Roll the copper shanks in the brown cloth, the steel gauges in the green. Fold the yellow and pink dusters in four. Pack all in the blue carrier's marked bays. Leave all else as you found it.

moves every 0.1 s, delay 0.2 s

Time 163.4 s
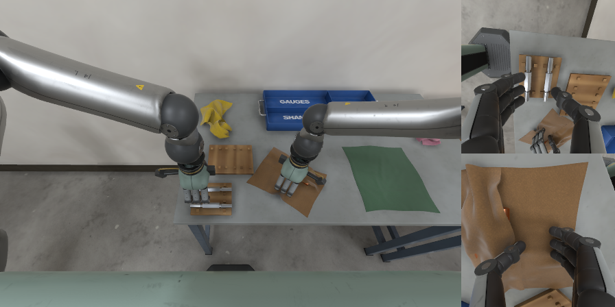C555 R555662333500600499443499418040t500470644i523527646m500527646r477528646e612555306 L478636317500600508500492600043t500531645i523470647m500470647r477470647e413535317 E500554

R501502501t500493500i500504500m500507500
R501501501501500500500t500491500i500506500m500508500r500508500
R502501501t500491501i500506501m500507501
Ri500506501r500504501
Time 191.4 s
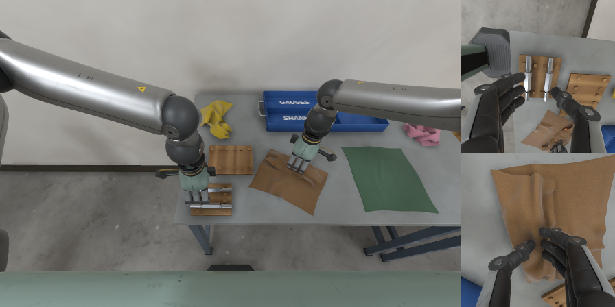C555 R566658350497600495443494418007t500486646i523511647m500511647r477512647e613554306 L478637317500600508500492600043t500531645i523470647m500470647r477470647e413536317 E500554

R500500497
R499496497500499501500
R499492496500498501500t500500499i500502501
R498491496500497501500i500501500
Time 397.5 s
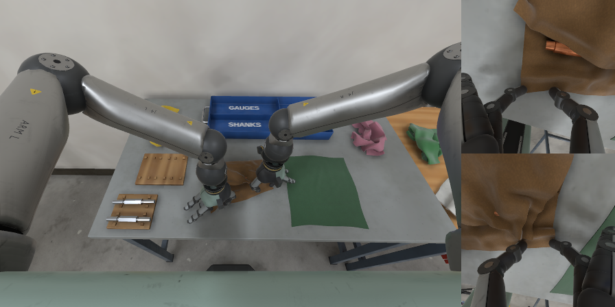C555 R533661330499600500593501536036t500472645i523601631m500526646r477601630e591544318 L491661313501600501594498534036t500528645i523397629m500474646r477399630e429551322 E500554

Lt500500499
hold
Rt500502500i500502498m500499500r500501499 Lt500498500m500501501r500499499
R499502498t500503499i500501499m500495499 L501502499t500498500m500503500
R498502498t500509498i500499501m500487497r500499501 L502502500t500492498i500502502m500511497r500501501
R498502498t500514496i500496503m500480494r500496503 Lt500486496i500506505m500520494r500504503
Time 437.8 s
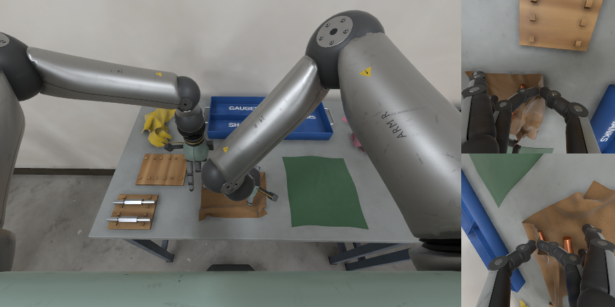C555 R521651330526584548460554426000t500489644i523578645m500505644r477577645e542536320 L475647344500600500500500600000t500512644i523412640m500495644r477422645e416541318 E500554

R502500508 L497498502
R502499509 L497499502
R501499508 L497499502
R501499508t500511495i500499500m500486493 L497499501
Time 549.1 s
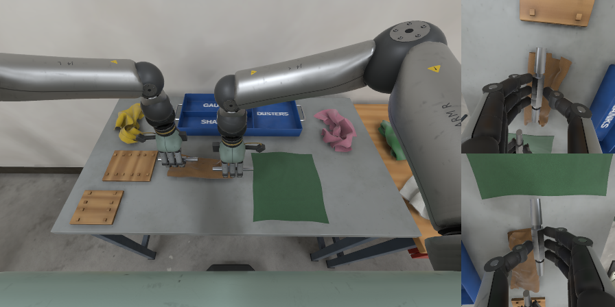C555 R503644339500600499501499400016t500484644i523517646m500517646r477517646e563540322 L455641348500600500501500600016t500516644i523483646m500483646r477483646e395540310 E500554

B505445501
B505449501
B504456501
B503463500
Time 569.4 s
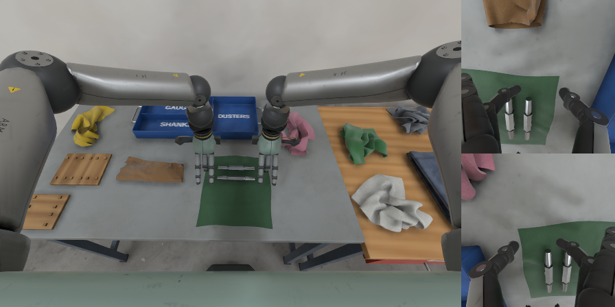C555 R534654354500600500496500400061t500459645i523602629m500538647r477599632e587545319 L480654355500600500503500600064t500545645i523398630m500463646r477398629e423550321 E500554

R500501499t500505500m500495500 L499501499t500488500m500505500
R500501499t500505500m500495500 L499501499t500498499m500505499
Rt500505500 Lt500492498i500501500m500516496r500501500
Rt500503499m500496499 Lt500498500i500498498m500502500r500498498
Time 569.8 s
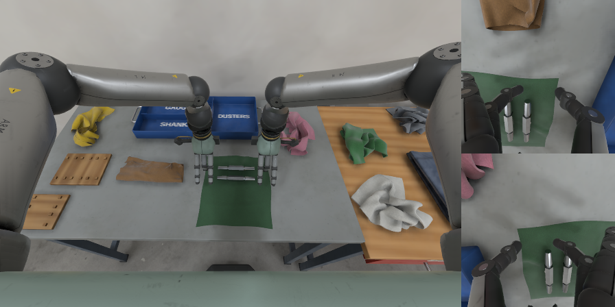C555 R534655354500600500497500400051t500464645i523602629m500532647r477599632e587545319 L479655355500600500503500600050t500536645i523399631m500468647r477399631e423550321 E500554

Rt500508498i500497503m500488497r500501499 Lt500497500i500498498m500501500r500498498
Rt500501500i500500499m500499500r500504497 Lt500491499i500498499m500509499r500498498
Rt500503501m500500501 Lt500498500i500497497m500499501r500496497
Rt500505500i500500499m500494499r500503497 Lt500498500m500502500
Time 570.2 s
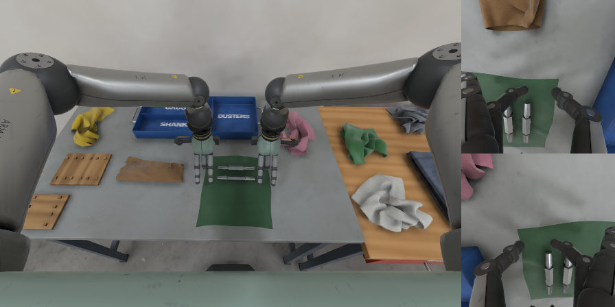C555 R534655354500600500497500400039t500469644i523602630m500526646r477599633e587546319 L479655355500600500503500600039t500532645i523401632m500475646r477401632e423550321 E500554

Rt500501500i500503498m500501500r500502498 Lt500500501m500494502
Rt500502500m500499500 Lm500496501
Rt500500501m500504501
Rm500503501
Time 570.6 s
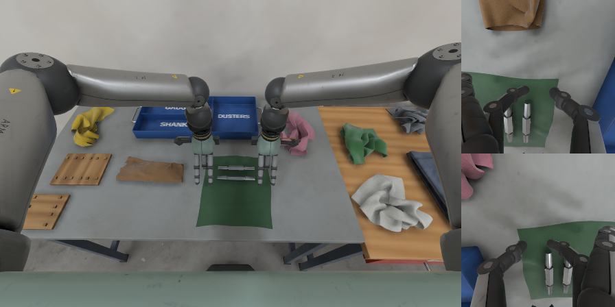C555 R534655354500600500497500400031t500473645i523599633m500522645r477601630e587546319 L479655355500600500503500600033t500528644i523398630m500477646r477398630e423550321 E500554

hold
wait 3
R501500499
Rt500500499
R500499499
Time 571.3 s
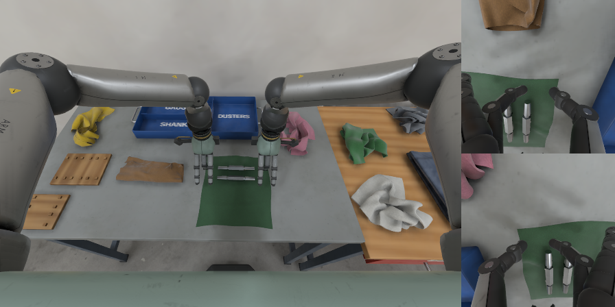C555 R534655354500600500497500400036t500472646i523603629m500526647r477602629e587546319 L479655355500600500503500600036t500528645i523398629m500474647r477397629e423550321 E500554

hold
hold
R500499499500499500500 L500499500500502500500
R500499500500497500500 L500499500500504500500
R500499500500494500500 L501499500500506500500
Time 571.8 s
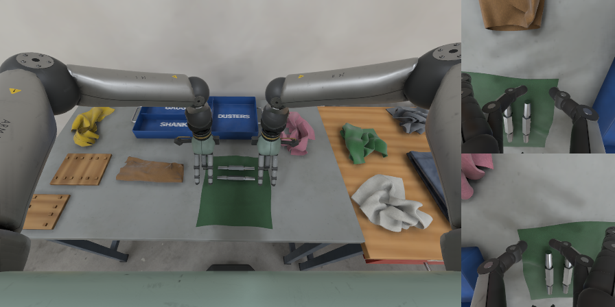C555 R534655354500600500497500400036t500473645i523603629m500526647r477602629e587546319 L479655355500600500503500600036t500528645i523398629m500474647r477397629e423550321 E500554

R499498500500491500500t500499500 L501499501500508500500e507494502
R499498501500489500500 L501498502500511500500
R499498502500487500500 L501497502500513500500
R499498502501485500500e492493502 L502498502500514500500
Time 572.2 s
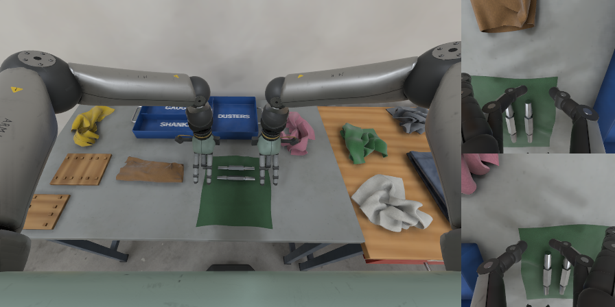C555 R534655355500600500505500400036t500472645i523603629m500526647r477602629e587545319 L480655356500600500512500599036t500528645i523398629m500474647r477397629e424549321 E500554

R499498502501484500500 L502498502500516500500
R498497502500482500500 L503498502501517500500
R499498501499482500500m500501500 L502499502501517500500t500501500m500499500
R498498502500482500500 L503498503500518500500
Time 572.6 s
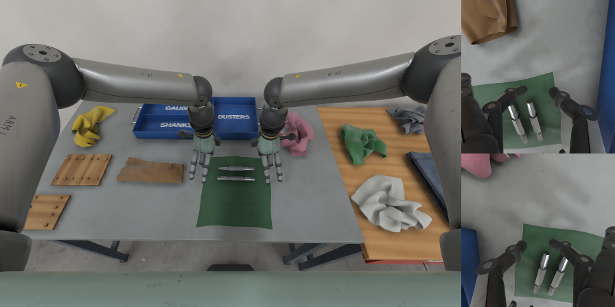C555 R533655356500600501527501404036t500472645i523603629m500526647r477602629e584543319 L480656357500600499533501594036t500528645i523398629m500474647r477397629e427547322 E500554

R499498502500482500500 L503498503500517500500
R499498502500483500500 L502498502500517500500
R498498502500484500500 L502498502500517500500
R498499501500485500500 L502499502500515500500
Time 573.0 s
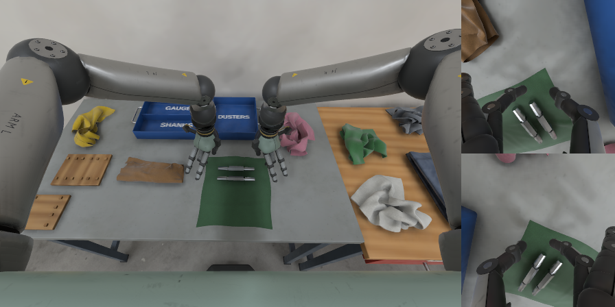C555 R533655357500600500553500415037t500472645i523603629m500527647r477602629e582541320 L482655359500600500556500583037t500528645i523398629m500473647r477397629e430545322 E500554

R499500501500485500500 L502500501500514500500
R499500501500484501500e498502500 L502500501501515500500
R498500502501484501500e501505500 L502500502501516499500
R499501502501483500500 L502501501500518499500
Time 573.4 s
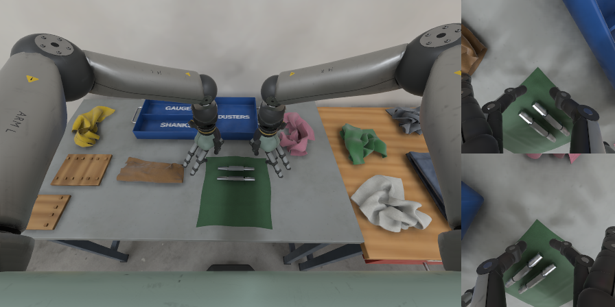C555 R532655358500600500572500430037t500472645i523603629m500527647r477602629e580540320 L483655360500600499575501566037t500528645i523398629m500473647r477397629e432544322 E500554

R499501502500483500500 L502500502500518499500
R498502501500483501500e498505501 L501502501500518500500
R498502502500483501500e500510501 L502502502500518500500e506504501
R499502501500483500500 L503502501500517499500
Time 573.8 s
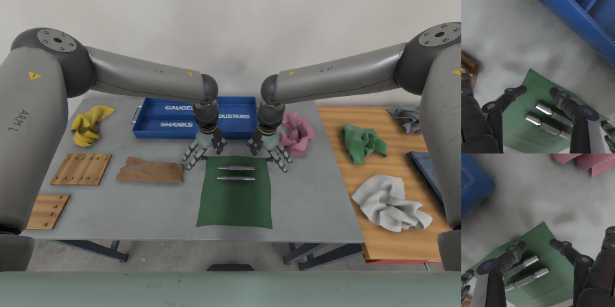C555 R532655360500600500587501450037t500472645i523603629m500527647r477602629e579539320 L484655361500600500589500545037t500528645i523398629m500473647r477397629e434542322 E500554

R498502501500484500500 L502502501500516499500e502505501
R498502501500485500500e498505501 L501501501501515500500
R498502501500486500500e500511501 L501502500501514500500e503506501
R499502500500489500500 L501502500500512500500e502508501
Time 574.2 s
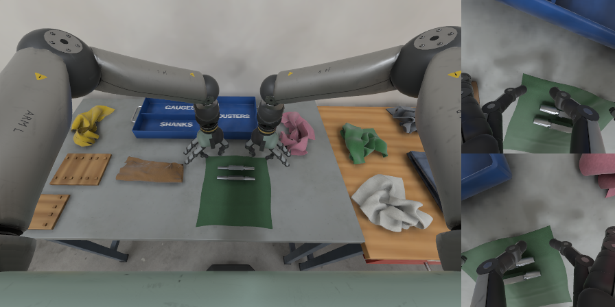C555 R531656361499600500597501474037t500472645i523603629m500527647r477602629e578541320 L485656362501600499598499520037t500528645i523398629m500473647r477397629e435543322 E500554

R500501501501492500500 L501501501500509499500
R499501499500494500500 L501501499500506499500
R499499499500496500500 L500499499500504500500
L500499499
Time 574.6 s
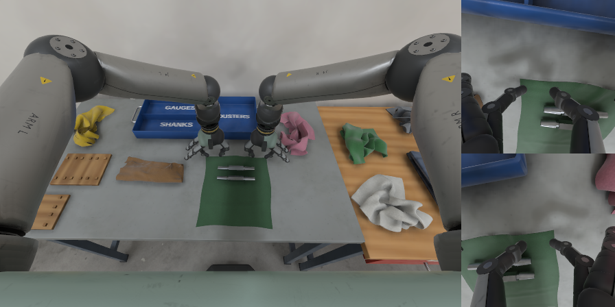C555 R531657362499600500600501492037t500472645i523603629m500527647r477602629e579543321 L485657363501600500600499501037t500528645i523398629m500473647r477397629e436544323 E500554

hold
hold
R500502499500499501500 L500501499
R500505499 L499504498
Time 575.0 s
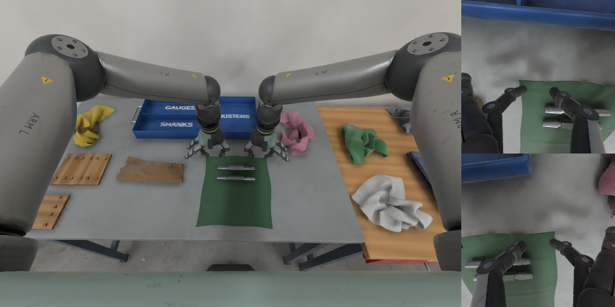C555 R530657362499600500600501495037t500472645i523603629m500527647r477602629e578543321 L485657363501600499600499497037t500528645i523398629m500473647r477397629e437544323 E500554

R500505499 L499505498
R500504499 L500504499501499499500
R500502499 L500502499
L499500498500500500500
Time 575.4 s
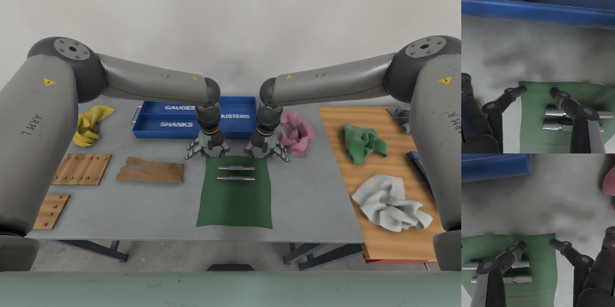C555 R530659362498600500600502496037t500472645i523603629m500527647r477602629e578544321 L485659363501600499600499498037t500528645i523398629m500473647r477397629e437545323 E500554

hold
hold
R500500498 L500500499
R500502498 L500501499
R500503499 L500502499
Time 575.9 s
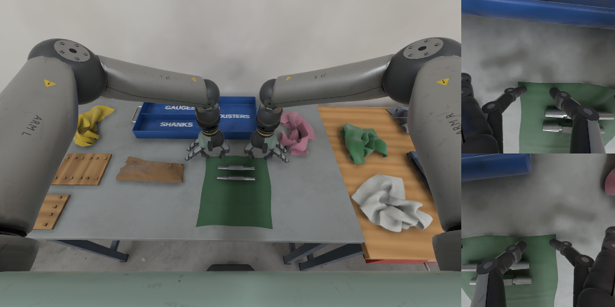C555 R531660362498600500600502496037t500472645i523603629m500527647r477602629e578545321 L485660363502600500600498498037t500528645i523398629m500473647r477397629e436546323 E500554

R500503499 L500503499
R500503499 L500503499
R499503499 L500503499
R499503499
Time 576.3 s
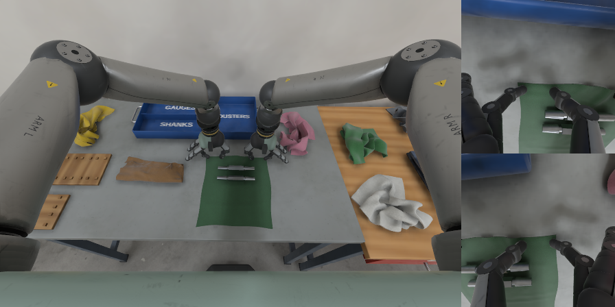C555 R531661362498600500600502496037t500472645i523603629m500527647r477602629e578546321 L485660363502600500600498498037t500528645i523398629m500474646r477397629e437546323 E500554

L500503499
Lm500499501
hold
hold
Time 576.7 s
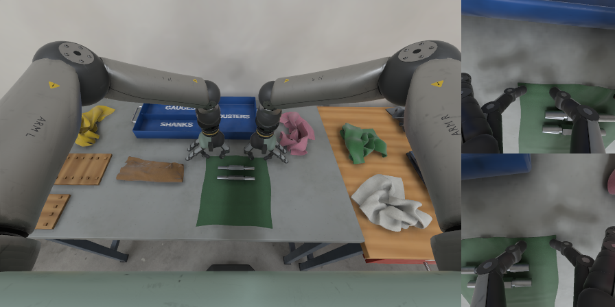C555 R531661362498600500600502496037t500472645i523603629m500527646r477602629e577546322 L485661364501600500600499498037t500528645i523398629m500474646r477397629e437547323 E500554

Rm500500501
Lt500499500
Rt500501500m500499500 Lt500498499m500501500
Rt500507499i500497503m500490498r500497502 L501503499t500492498i500503503m500510498r500503503
R498503499t500512497i500494505m500482495r500494505 Lt500487496i500506505m500518495r500506505
Rt500515495i500494505m500479493r500494505 L502502498t500485496i500506505m500521494r500506505
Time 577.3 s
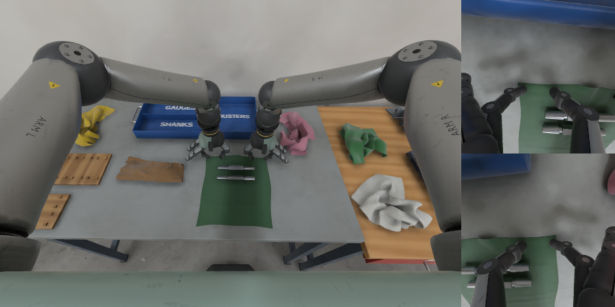C555 R531661362498600500600502496037t500472645i523603629m500527646r477602629e577546322 L485661364501600500600499498037t500528645i523398629m500474646r477397629e437547324 E500554

R500502498t500514496i500494505m500483494r500494505 Lt500486497i500506505m500516495r500506505
Rt500512497i500494505m500489497r500494505 Lt500488497i500506505m500511497r500506505
R499500498t500510498i500494505m500493499r500493505 L500500499t500490498i500507505r500506505
Rt500508499i500494504r500493504 L500500499i500507505m500504500r500506504
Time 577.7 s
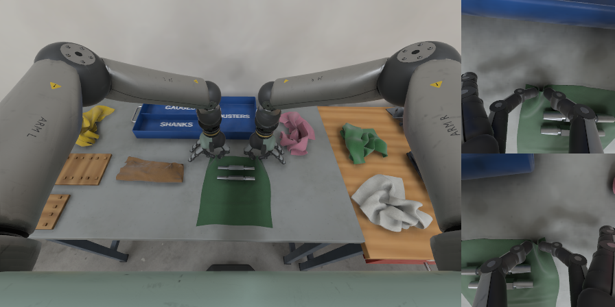C555 R530662362498600500600502496005t500483641i523597634m500506640r477596634e577546321 L486661363502600500600498498005t500516642i523404634m500494640r477403634e437547323 E500554

R499500498i500496503m500495499r500493504 L500500499t500493499r500504503
R499500499t500508498i500497502m500494499r500493504 Lt500493498i500505503r500503502
R499500499t500510497i500497502m500492497r500493504 L501501499t500490497i500503502m500508497r500503502
Ri500499501m500491497r500493504 Lm500509497r500501501
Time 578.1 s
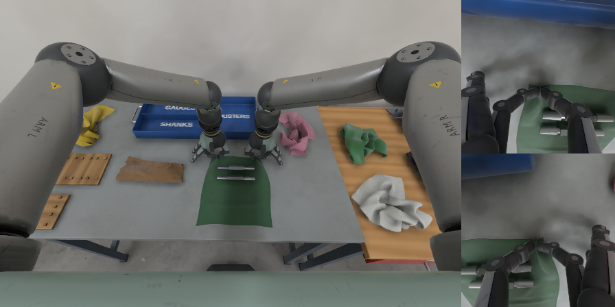C555 R529662362498600500600502496000t500487642i523590639m500505641r477588640e577546322 L487661364502600500600498498000t500513642i523411640m500495641r477410639e438547323 E500554

R498501499t500511496i500499500m500490496 L501501499t500489496i500502501m500510496r500501500
R498501499m500489496r500497501 L501501499i500501500m500511496
R498501499i500501500 Lt500489496r500499500
R498501499t500511496r500498500 L501501499i500502501
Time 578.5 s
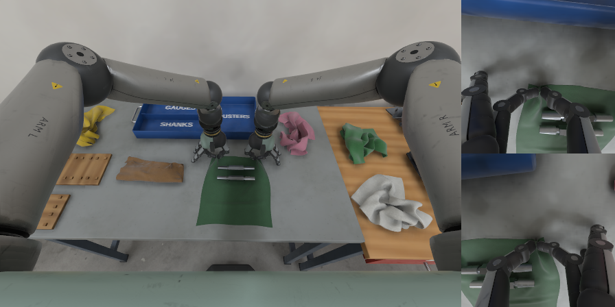C555 R529662362498600500600502496000t500488643i523588641m500505642r477580644e577546322 L487661364502600500600498498000t500512643i523414642m500495642r477412641e438547323 E500554

Rm500488495 Li500504502m500512495
Ri500501499 Lt500489495r500499500
Rt500511495i500498501 L501502498r500503501
Ri500496502m500487495 Li500502501r500502501
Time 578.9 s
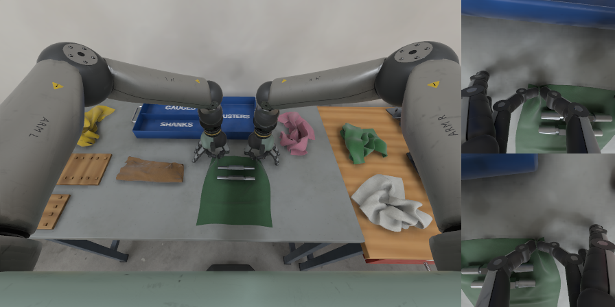C555 R529661362498600500600502496000t500489643i523588641m500505642r477577645e576546322 L487661364502600500600498498000t500512643i523417643m500494642r477412641e438547323 E500554

Ri500496502 Li500502501m500513495r500499499
Ri500496502
Rt500512495i500496502
Ri500496502 Lt500488495i500501500
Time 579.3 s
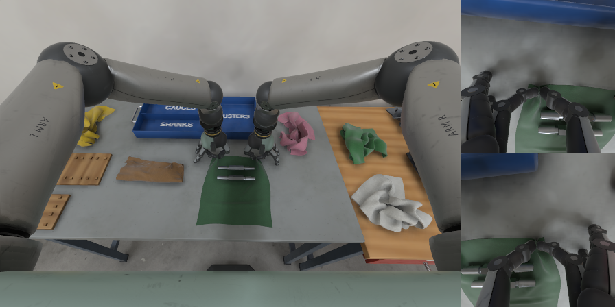C555 R528661362498600500600502496000t500488644i523584642m500505642r477577645e576546322 L488661364502600500600498498000t500512643i523420644m500494642r477417644e438547323 E500554

hold
Ri500497501 Li500501500
Li500501500
Ri500498501
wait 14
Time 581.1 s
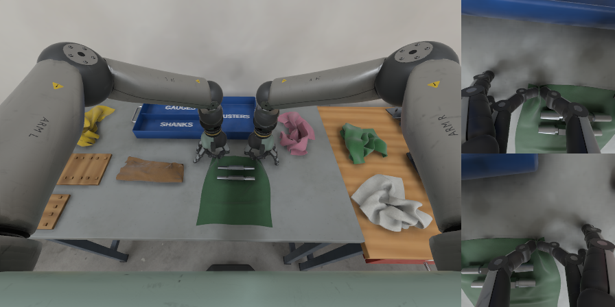C555 R528661362498600500600502496000t500489644i523578645m500505642r477577645e576546322 L488661364502600500600498498000t500511644i523422645m500494642r477416643e438547323 E500554

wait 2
R499497497500500499500 L500498497
R499493495 L500494495500501501500
R499488493500499498500m500486494 L500488493500501502500
R500484491t500513494 L499484490m500514494
R500485490500500499500 L499486489500500501500
R500489489 L499490489t500487494
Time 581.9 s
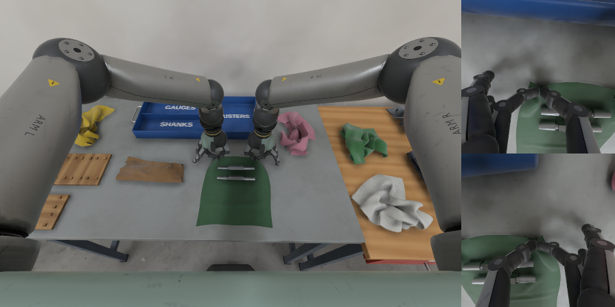C555 R528659360499600500600501497000t500488644i523578645m500505643r477577645e577544321 L488658362501600500600499497000t500512644i523422645m500494643r477416643e438545322 E500554

R500492489 L499493488
R500494487 L499493487
R500495485 L500494485
R500496484 L500496484
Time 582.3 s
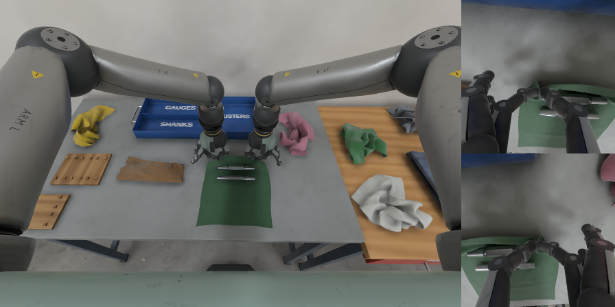C555 R528654356500600500600500497000t500488644i523578645m500505643r477577645e579540321 L487654357500600500600500497000t500512644i523422645m500495643r477416643e435541322 E500554

R500498485 L499499484
R500499485 L499500485
R500500485 L499500485
R500501485 L499500485
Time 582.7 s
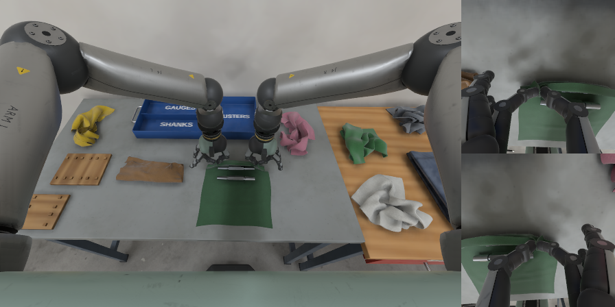C555 R528653350500600500600500497000t500488644i523578645m500505643r477577645e582539320 L487652351500600500600500497000t500512644i523422645m500495643r477416643e432540322 E500554

R500501485 L499501485
R500501485 L499502485
R499503484 L499503484
R499504483 L499504483
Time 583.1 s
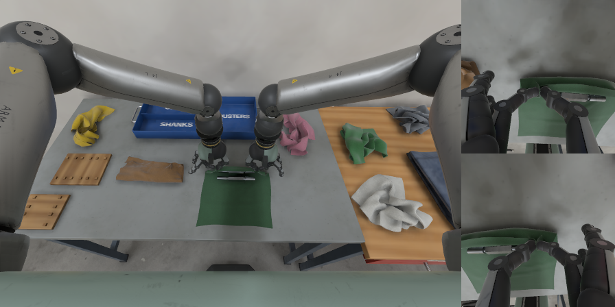C555 R528653344500600500600500497000t500488644i523578645m500505643r477577645e584539319 L487653345500600500600500497000t500512644i523422645m500495643r477416643e430540322 E500554

R500504486 L499505485
R500504489 L499504489
R500502493
L500500498
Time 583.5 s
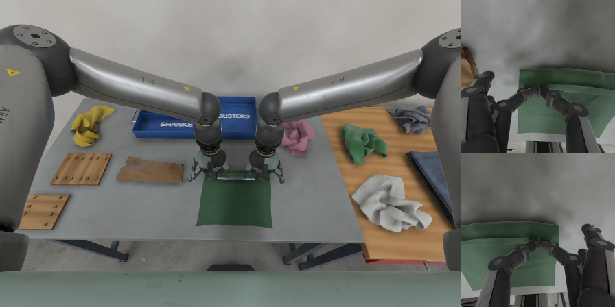C555 R528655338500600500600500497000t500488644i523578645m500505643r477577645e586540319 L487655339500600500600500497000t500512644i523422645m500495643r477416643e428541322 E500554

hold
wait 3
R500501497 L499500497
R500502495 L499501495
R500503494 L499502493
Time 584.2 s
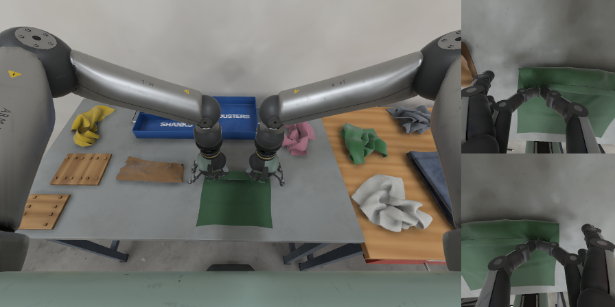C555 R528655336500600500600500497000t500488644i523578645m500505643r477577645e586541319 L487655338500600500600500497000t500512644i523422645m500495643r477416643e428541322 E500554

R500503493 L500502492500499500500
R500502493 L500502493
R500501495 L500502495
hold
